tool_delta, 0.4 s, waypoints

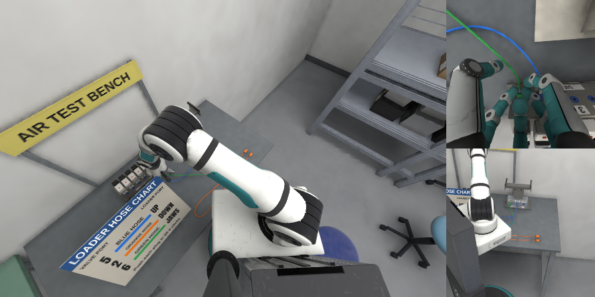R -351 887 344, -15 98 14, -98 -17 11, 43, tips 0 -60 146, 21 -7 147, 6 5 148, 12 -17 93, -10 -6 149. Base. Camera 1797, 0 87 48, 100 0 0

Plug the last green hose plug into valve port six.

R500502498496498500496i499500499m491496495r500500501l507507496 B500500500
